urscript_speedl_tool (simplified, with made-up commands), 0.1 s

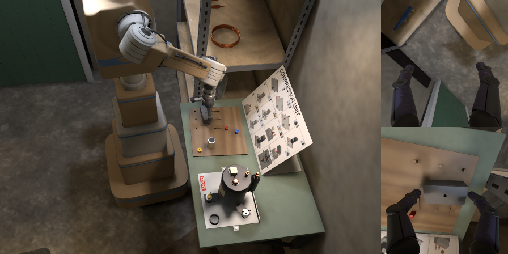R 129 1339 958, 0 100 0, -19 0 98, 98, tips 0 -58 146, 0 57 146. L -272 1455 1391, 5 100 8, -49 9 -87, 126, tips 0 74 146, 0 -73 147. Base. Camera 2181, 3 84 55, 100 -4 0

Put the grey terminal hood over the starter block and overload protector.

right: speedl(in_tool([0.000, 0.000, 0.000, 0.00, 0.00, 0.00]), a=5)
right: rq_move(79)
right: set_thumb([0.000, 0.031, -0.005])
right: set_index([0.000, -0.032, 0.000])
left: speedl(in_tool([0.000, 0.000, 0.000, 0.00, 0.00, 0.00]), a=5)
left: rq_move(0)
left: set_thumb([0.000, 0.000, 0.000])
left: set_index([0.000, 0.000, 0.000])
set_base([0.000, 0.000, 0.00])
